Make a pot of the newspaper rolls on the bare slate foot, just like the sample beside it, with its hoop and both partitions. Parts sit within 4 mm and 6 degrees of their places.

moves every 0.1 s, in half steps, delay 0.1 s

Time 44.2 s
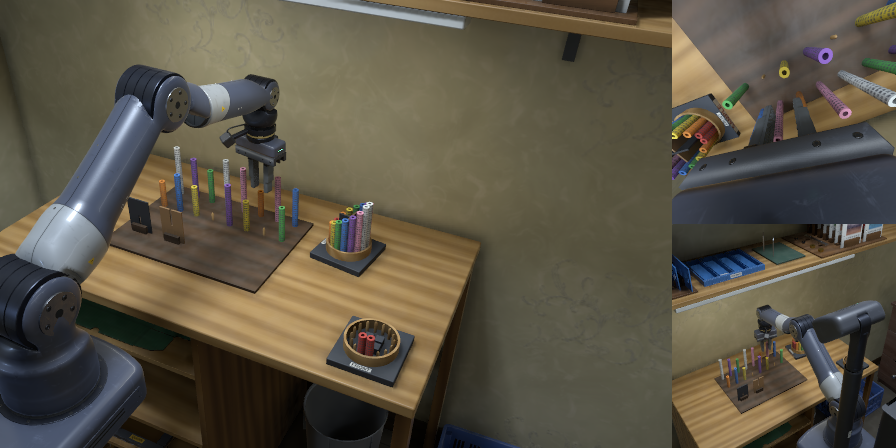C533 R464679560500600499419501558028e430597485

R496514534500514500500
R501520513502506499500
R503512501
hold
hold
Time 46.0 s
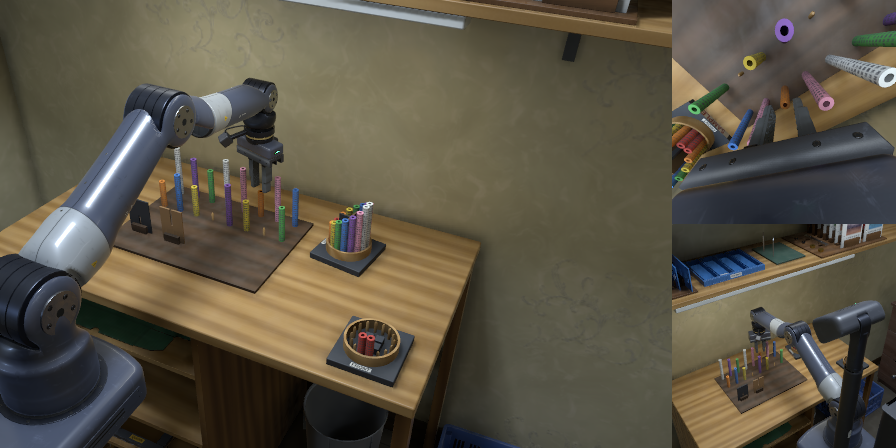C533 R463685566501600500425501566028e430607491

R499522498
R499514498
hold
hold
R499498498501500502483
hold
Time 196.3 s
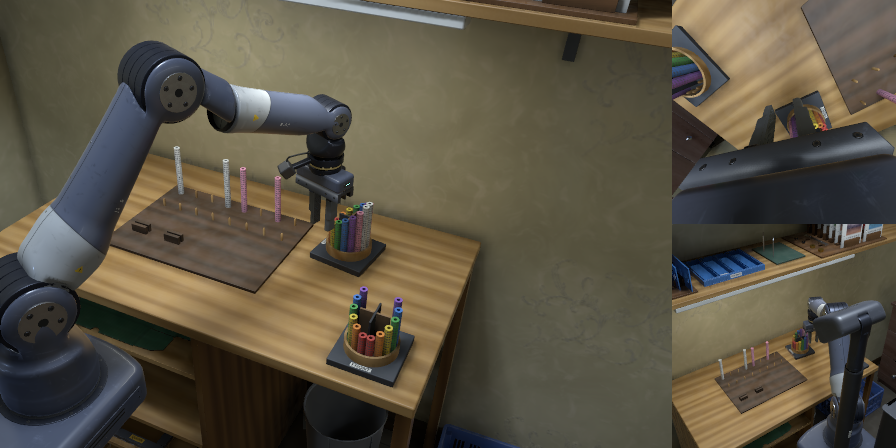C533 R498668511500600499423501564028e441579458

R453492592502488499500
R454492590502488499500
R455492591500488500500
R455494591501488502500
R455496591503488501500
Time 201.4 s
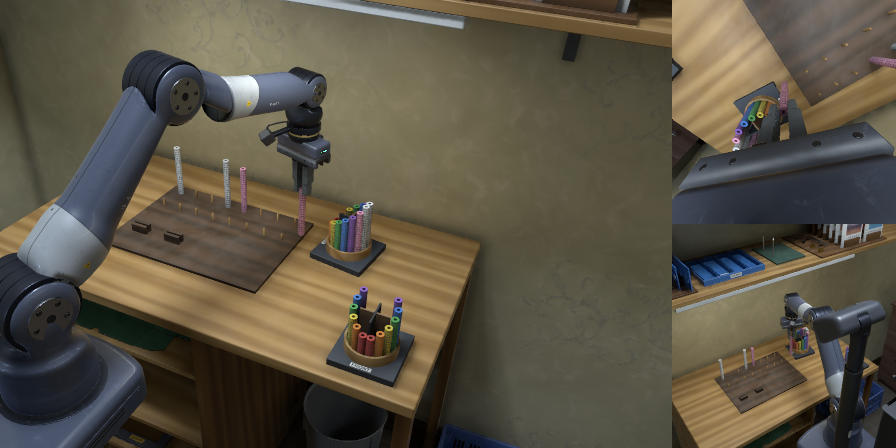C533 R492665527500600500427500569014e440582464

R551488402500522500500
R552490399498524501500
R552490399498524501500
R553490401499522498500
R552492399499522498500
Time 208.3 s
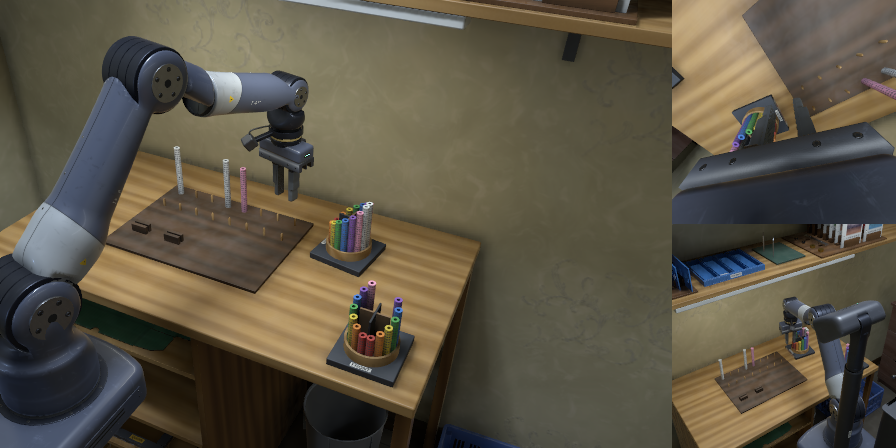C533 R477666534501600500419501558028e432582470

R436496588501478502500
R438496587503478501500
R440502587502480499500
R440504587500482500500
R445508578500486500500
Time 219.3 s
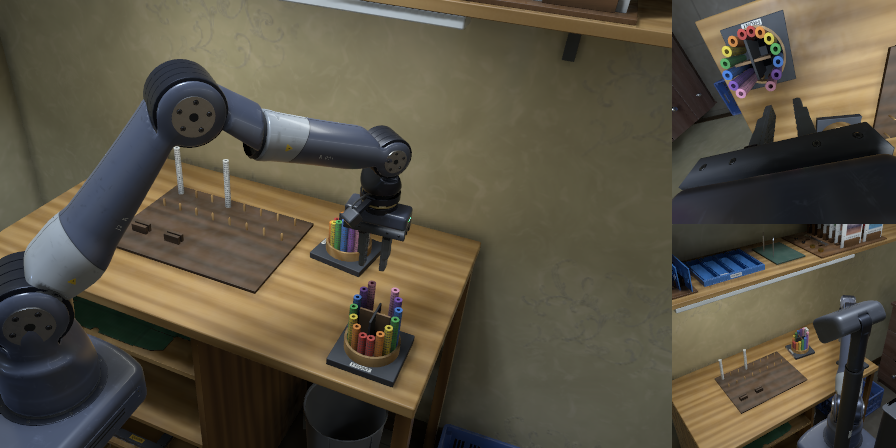C533 R521668478500600500406500534028e450578444

R432494582
R432494582501498502500
R432494582
R432494582502498499500
R432494582
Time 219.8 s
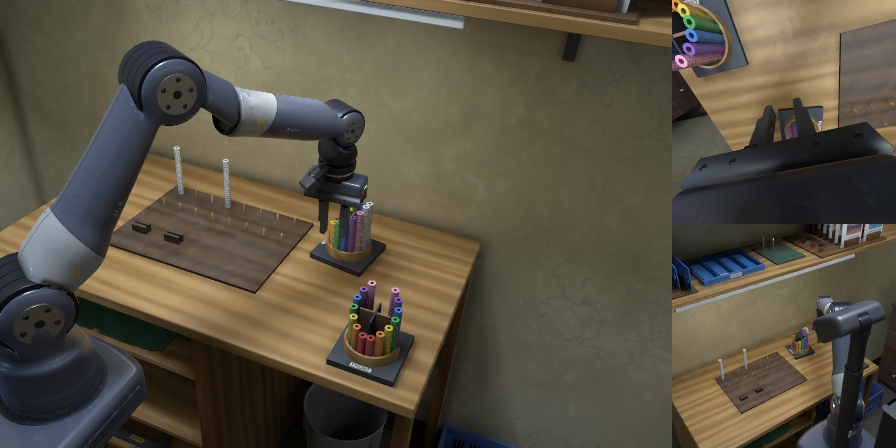C533 R502666501500600500405500532028e441576453

R432494582500498500500
R432494582501498502500
R433494581501498502500
R432494582500498500500
R432494582502498499500
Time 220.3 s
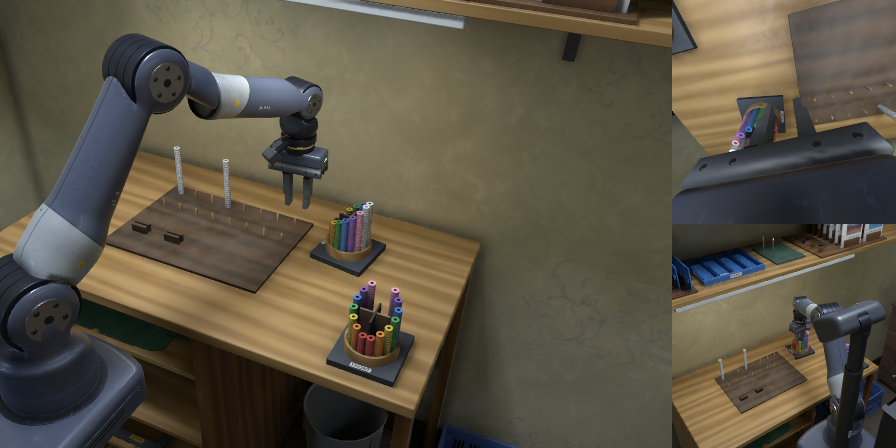C533 R483665524500600500405500531028e434578464

R432494582
R433494581501498502500
R433496581500496500500
R433494581
R431494580
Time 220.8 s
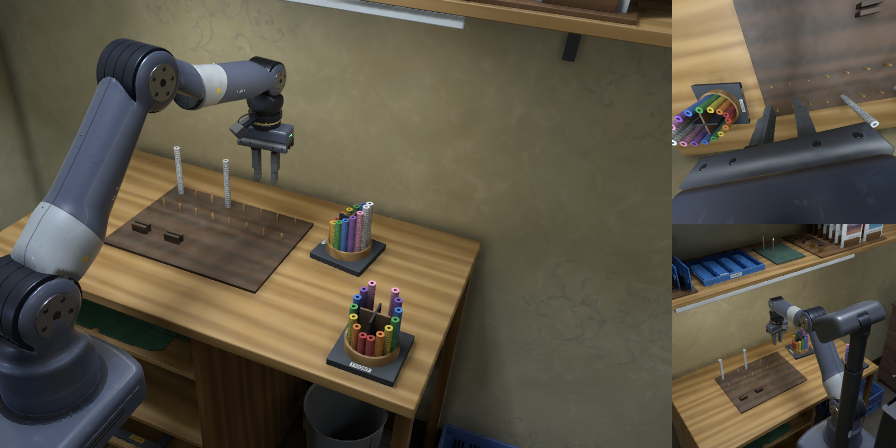C533 R467664544500600500404500529028e428583473

R433496579
R432500582501498502500
R434504578
R442508569502498499500
R452510556
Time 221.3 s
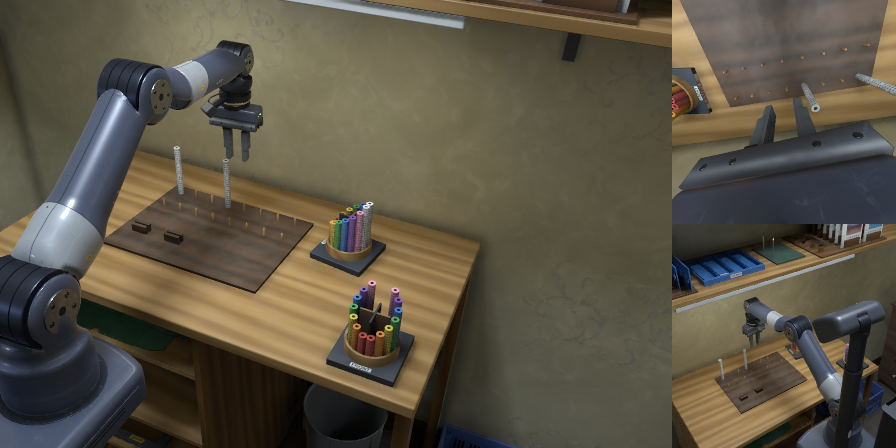C533 R447664569500600500404500528028e420600491

R470516534
R486520514
R499510503
hold
R501498497
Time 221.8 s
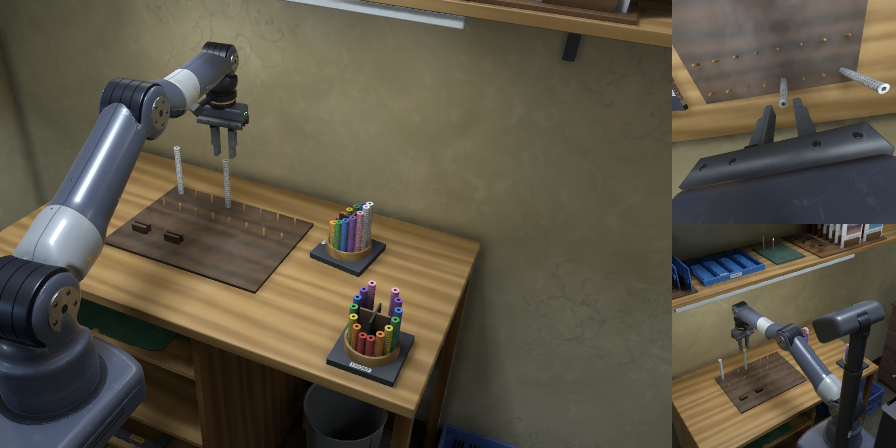C533 R441668576501600500404501527028e419606495

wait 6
R503498497
hold
hold
hold
R501510497
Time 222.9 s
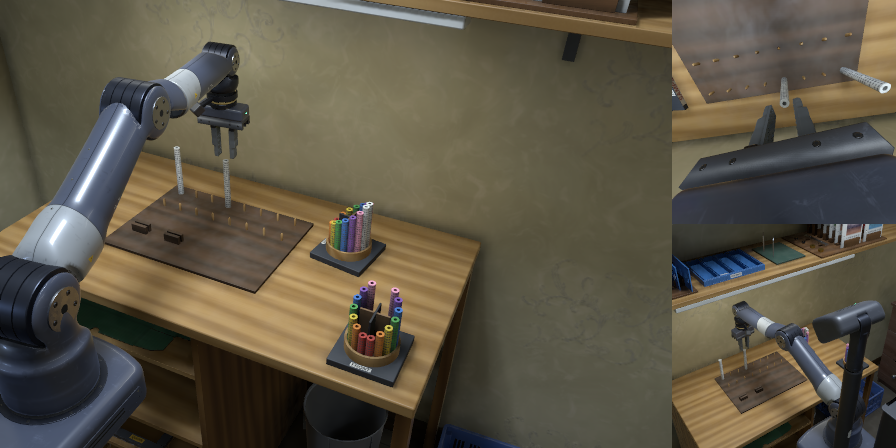C533 R441668576501600500404501527028e419606494

R501520497
R500524496
R501522497
R501512497
hold
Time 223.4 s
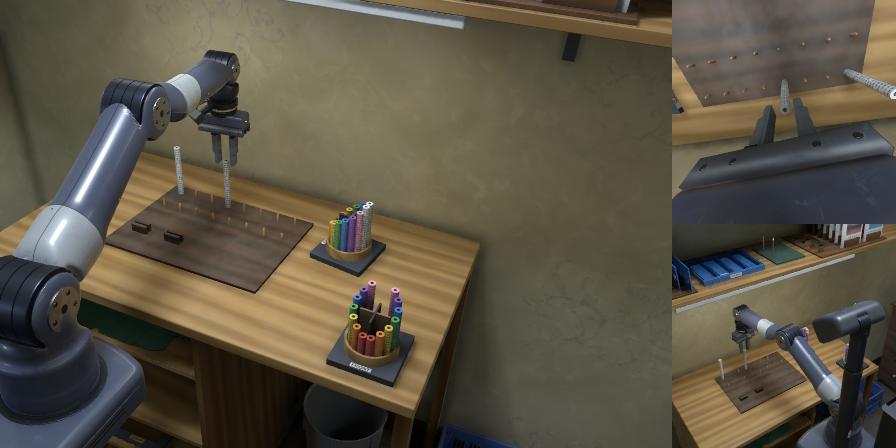C533 R442673576501600500404501527028e419606495

hold
R499498498500500500484
hold
hold
hold
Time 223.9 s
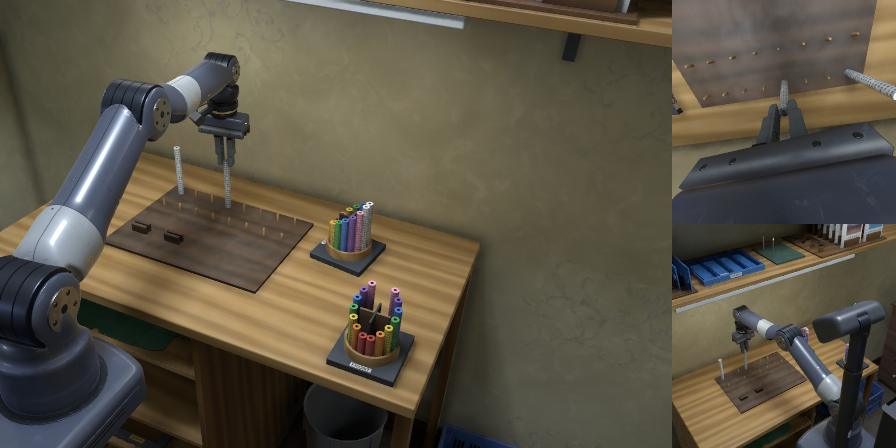C533 R441673576501600500404501527014e419606495

R501496497
R501482497500500500497
R501468497
R499462498
R504464494
R523476471
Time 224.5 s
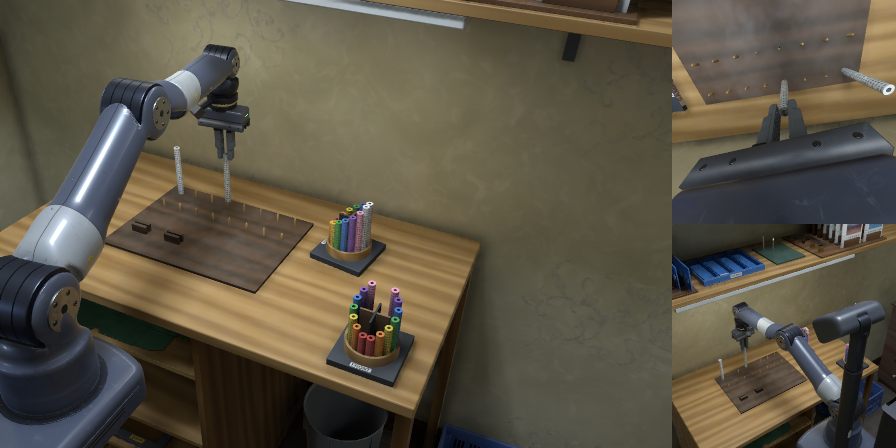C533 R441667576501600500404501527014e419605494

R547486445
R561492426
R567494421
R571494420500502500500
R569494420
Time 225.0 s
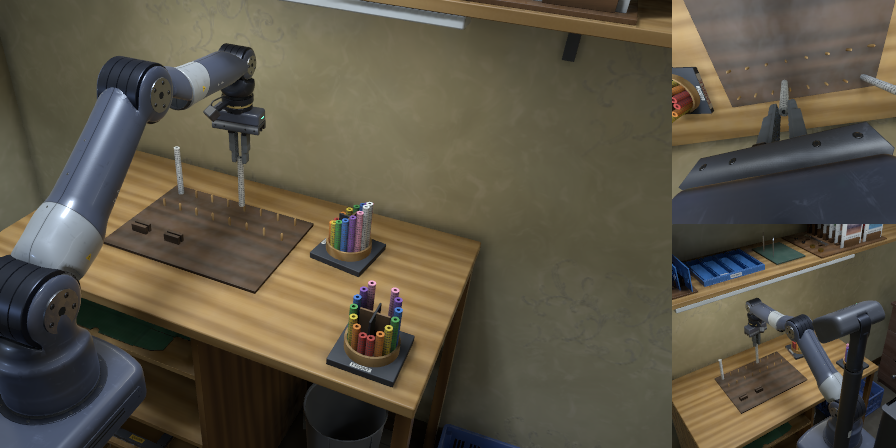C533 R456664559501600500404500527014e425589481

R569494420
R569494420
R569494420
R569494420500502500500
R569494420
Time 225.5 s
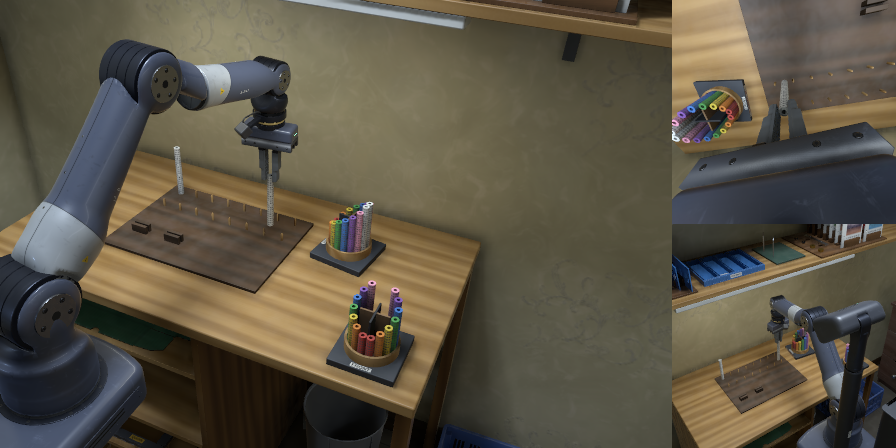C533 R475663538500600500404500528014e432581468

R569494420
R571494420
R571494420
R569496420
R567496421
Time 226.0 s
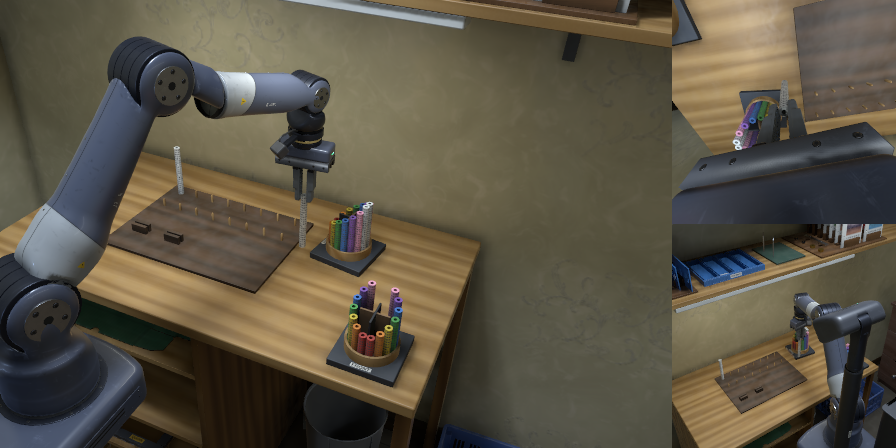C533 R494662516500600500404500529014e439578458

R567494421500502500500
R569494420
R570496418
R568496418
R569496420499502498500
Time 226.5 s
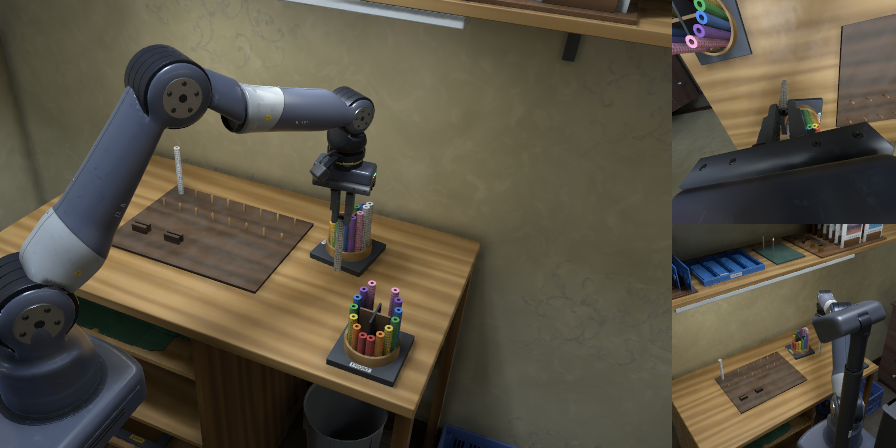C533 R513661494500600501404499530014e448578448

R568496423
R565494420
R553496423
R527498427
R501502437
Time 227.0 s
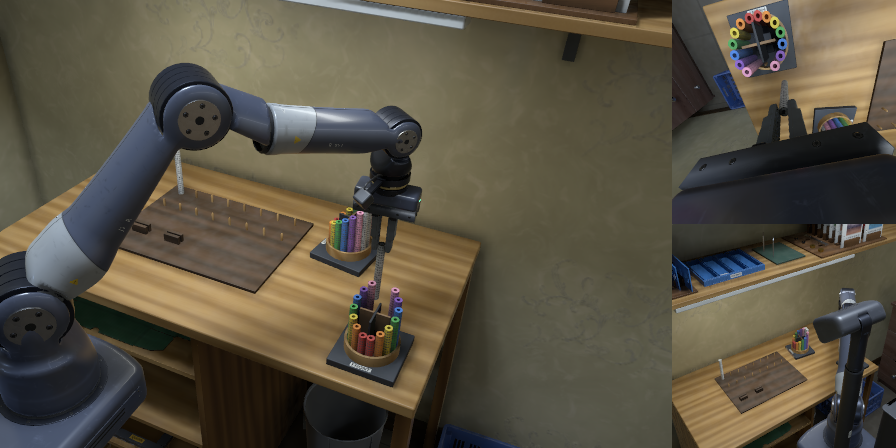C533 R530661473500600501405500530014e455581440

R489508461
R491516482
R496512495
hold
hold
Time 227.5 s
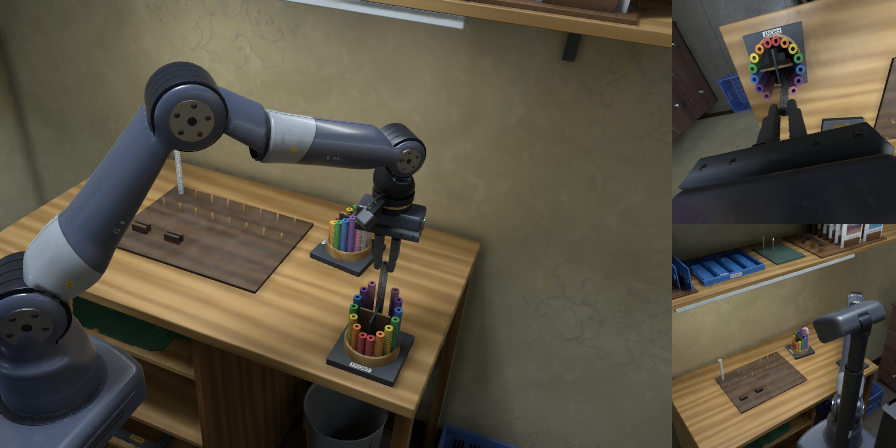C533 R529663466500600500405500530014e454579437

hold
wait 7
R496500501
hold
hold
hold
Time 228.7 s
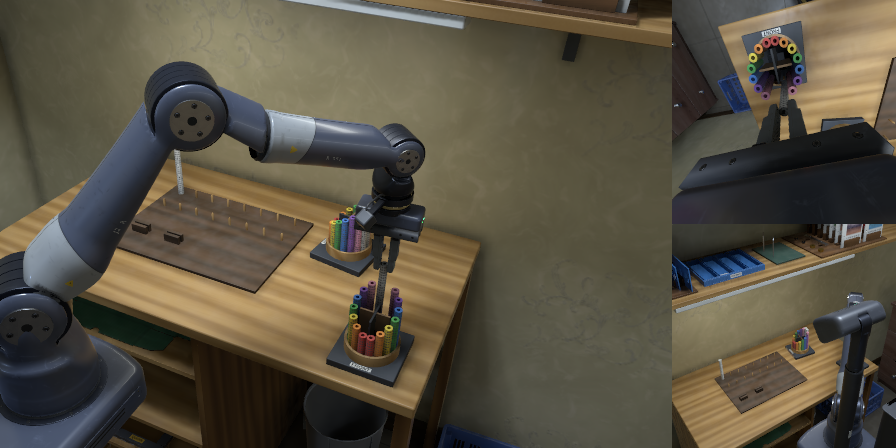C533 R528663466500600500405500530014e454579438

R496504495
R494508490
R494510491
R497510497
R500512500
R500510500
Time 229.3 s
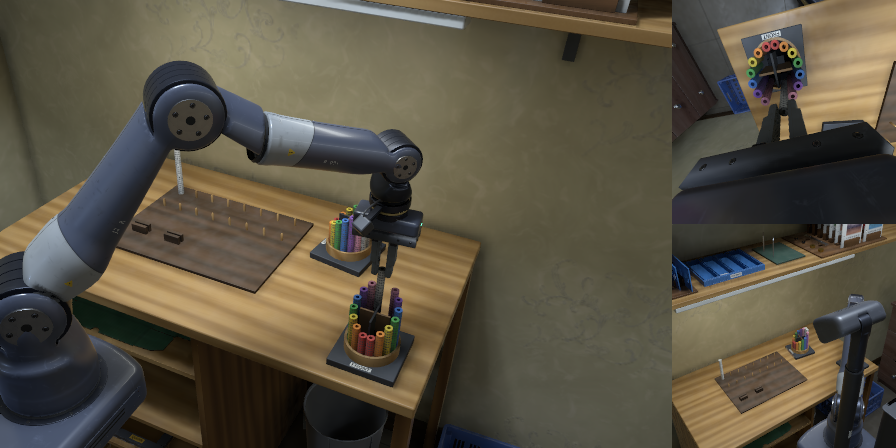C533 R528666465500600500405500530014e454579437

hold
R497500499
hold
hold
hold
R498510501
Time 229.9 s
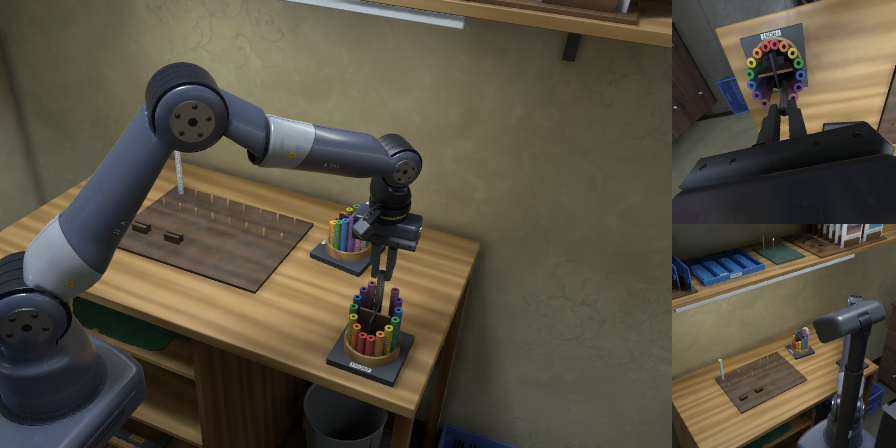C533 R528667465500600500405500530014e454579437

R498522501
R498522501
R497514499
R497506499
R497500499500500500514
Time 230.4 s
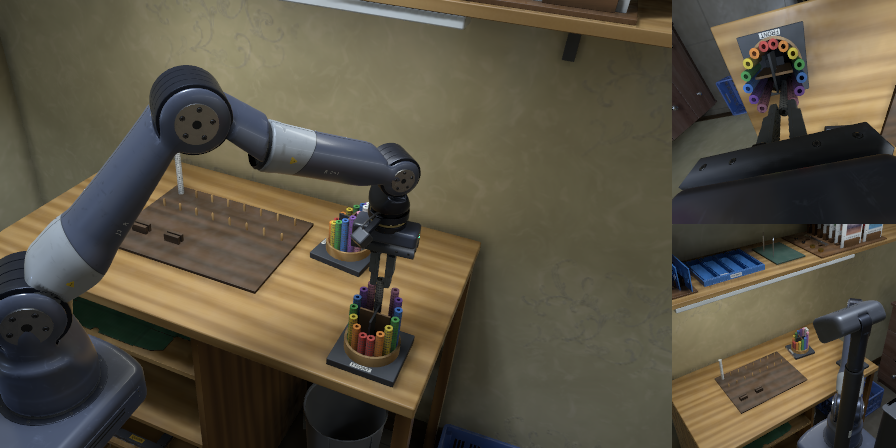C533 R528672465500600500405500530014e455580438

hold
hold
R500500500
R500498500
R498484501
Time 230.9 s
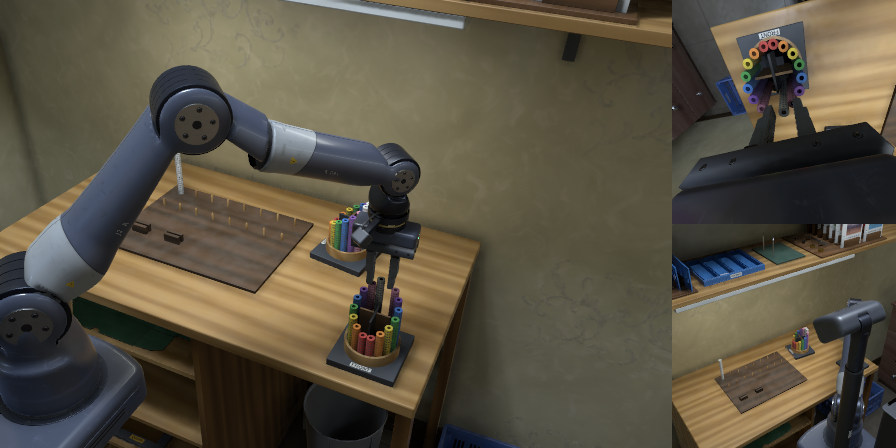C533 R528672465500600500405500530028e455580438

R491470506
R474470526
R452478547
R437486564502502499500
R429492574
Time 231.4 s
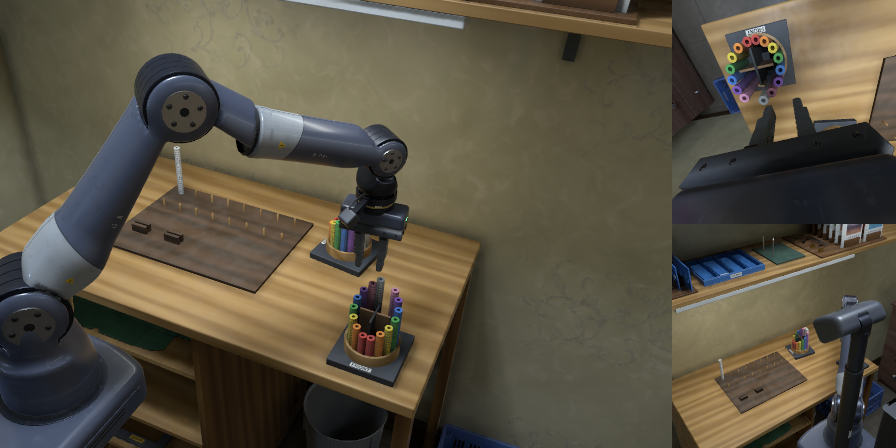C533 R519666475501600501405500531028e448576441

R424496578502502499500
R426496577
R426496577504500500500
R424496578504500500500
R424496578
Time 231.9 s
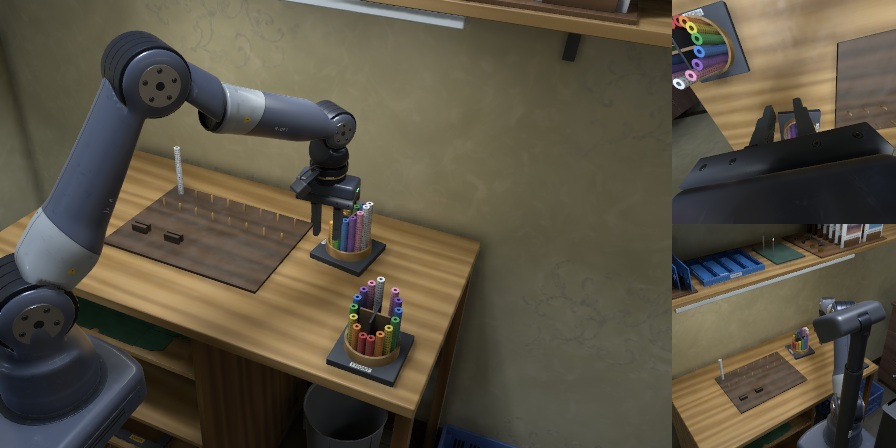C533 R498665496501600503405500532028e438571448

R427496577502502499500
R427498575504502500500
R424496578
R426496577
R427498577502502499500
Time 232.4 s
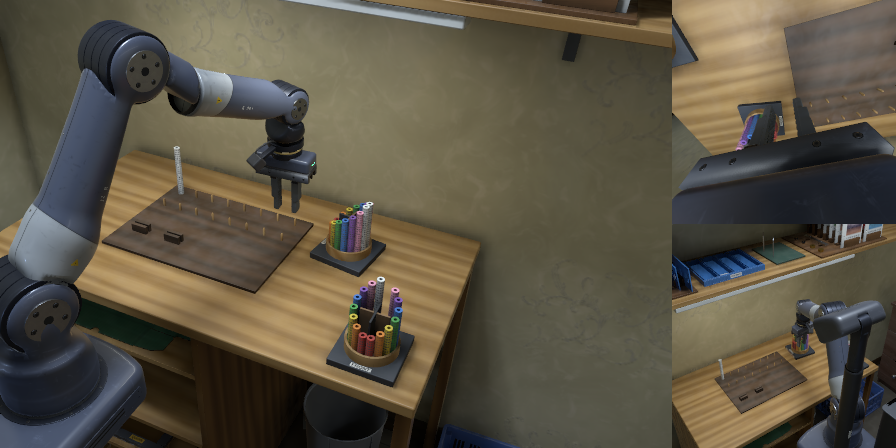C533 R478664518502600505406500533028e429571456

R427498575504502499500
R425496576
R427494575
R427496575503500501500
R426498577504502500500
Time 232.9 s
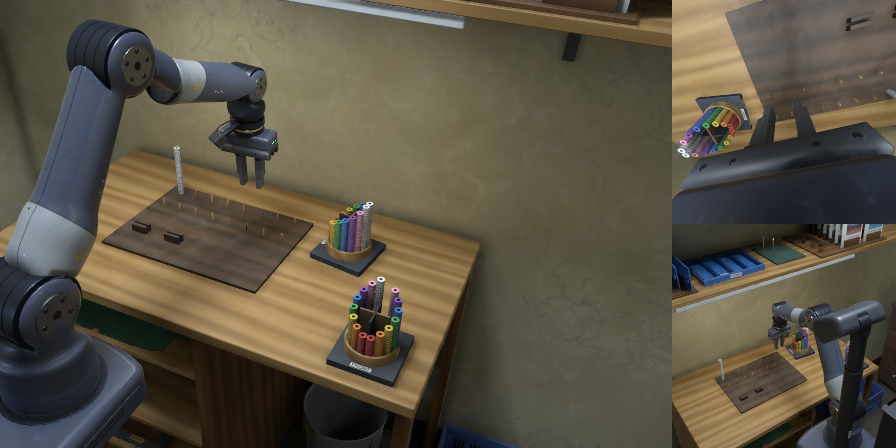C533 R460664537503600506406501534028e423573464

R427498575
R425496576
R427496575504500499500
R426496577504502499500
R427496575
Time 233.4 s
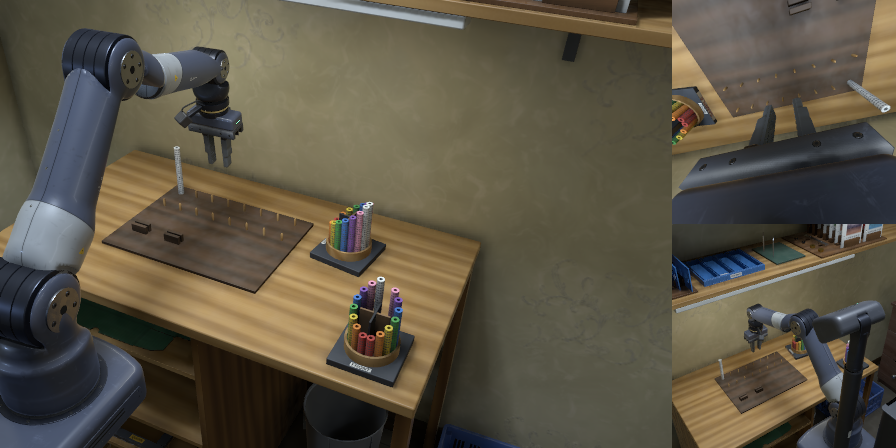C533 R437663561504600509406501535028e414582478

R429498574503500501500
R427498575504500500500
R427500575
R430504572
R437508564502502499500
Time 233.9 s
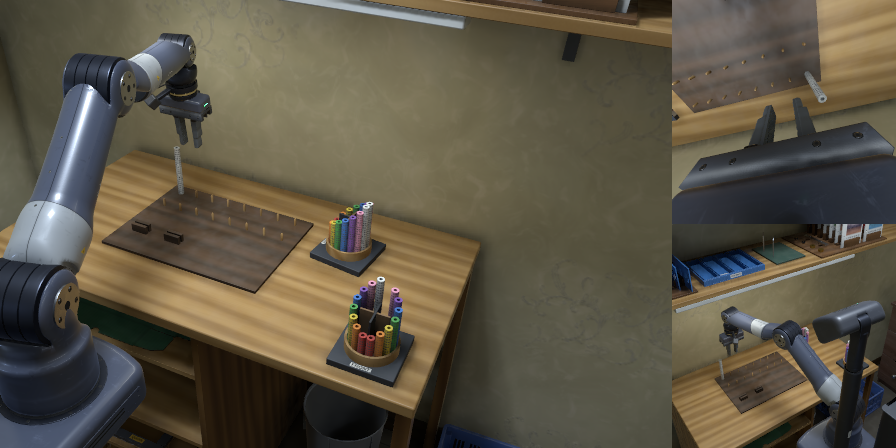C533 R417663582504599510407500536028e406599493

R446510554
R468514532
R488520513
R499510503
R499502498
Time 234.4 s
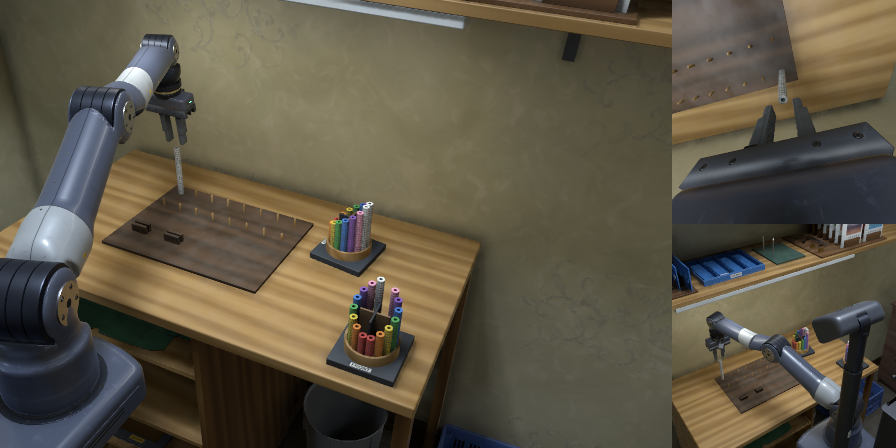C533 R409667591505599510407501537028e402612500

hold
hold
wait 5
R505496496
hold
hold
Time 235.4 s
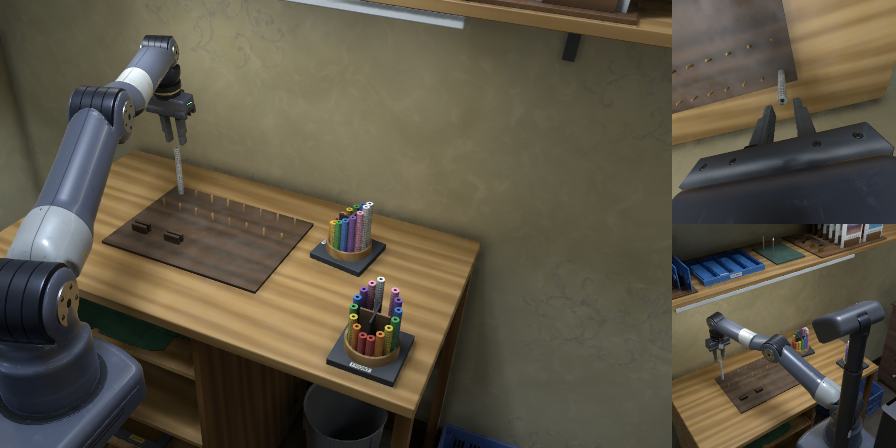C533 R409667591505599511407501537028e402611500

hold
R501510497
R501520497
R501524497
R501522497
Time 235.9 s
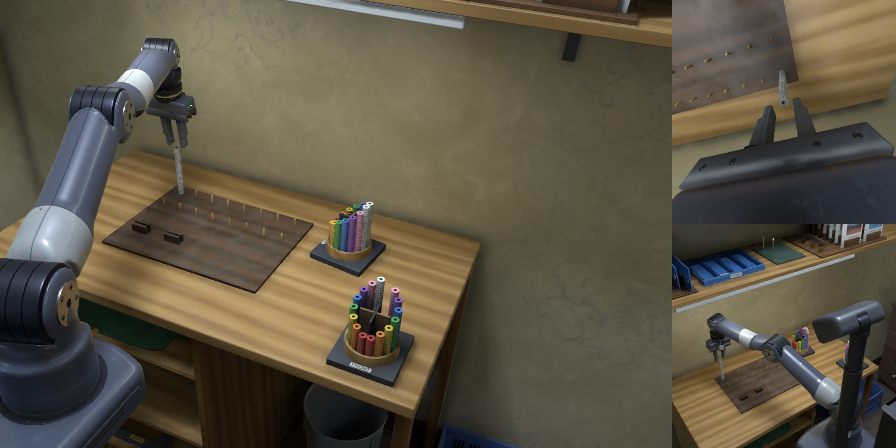C533 R409670591505599511407501537028e402612500

R501512497
hold
hold
R501498497502500499484
hold
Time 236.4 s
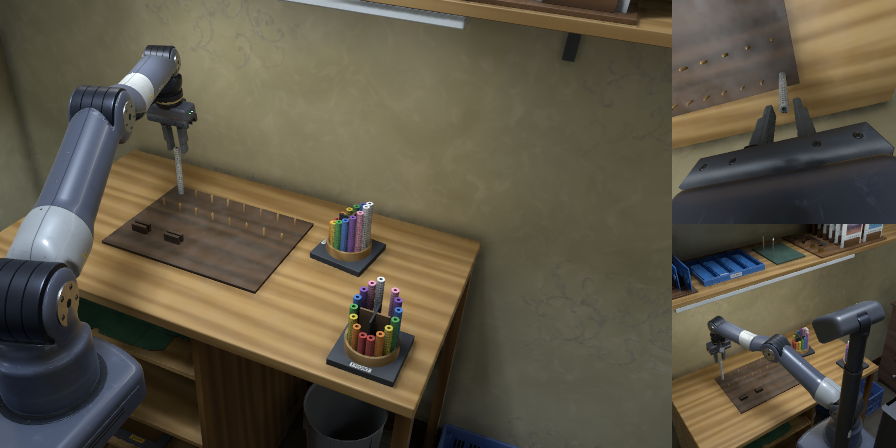C533 R410673591505599511407501537027e402611500

hold
hold
R501496497
R501482497500500500497
R501468497
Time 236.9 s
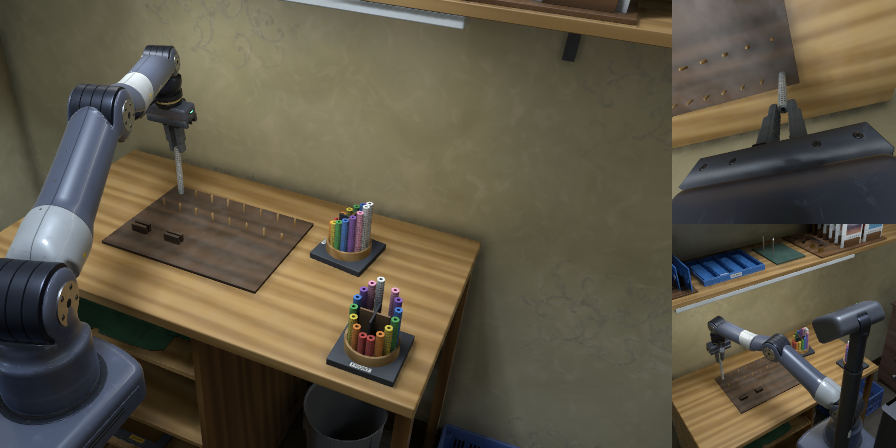C533 R409672591505599511407501537014e402611500

R501462497
R506464493
R529476471501506502500
R554488446501514502500
R571490430500522500500
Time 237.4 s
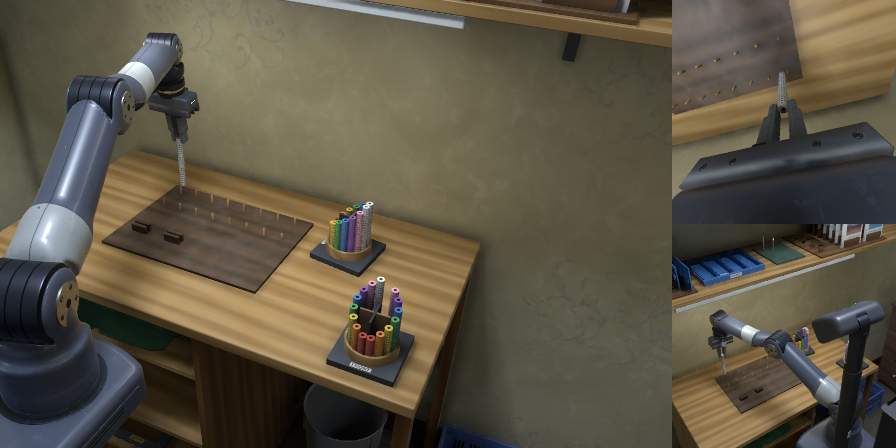C533 R416665585505599511409500541014e405601494

R576494426500526500500
R580494425498528501500
R581494422498530501500
R579494423500530500500
R580494425500530500500
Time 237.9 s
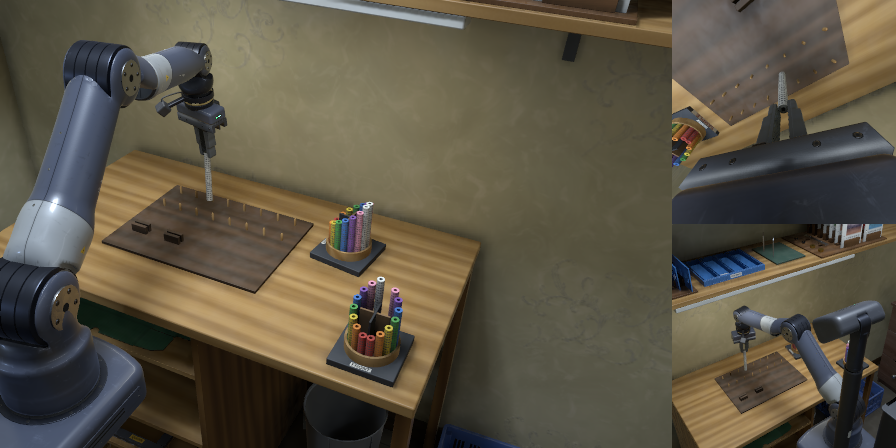C533 R437664565507599509423500564014e413584480

R580494425497530499500
R581494424497530499500
R581494424500530500500
R578496426500530500500
R579496423500530500500
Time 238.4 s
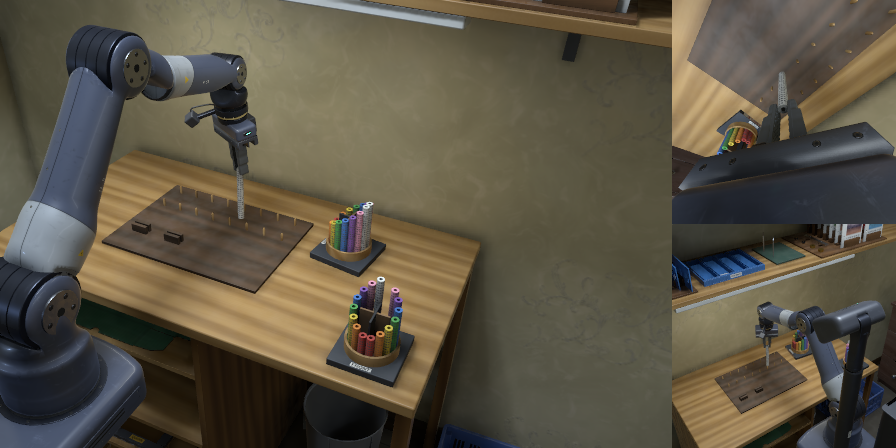C533 R457663546509599507442500582014e419577471

R580494425500530500500
R580494425500530500500
R580496425499530498500
R580496425499530498500
R578496426500530500500
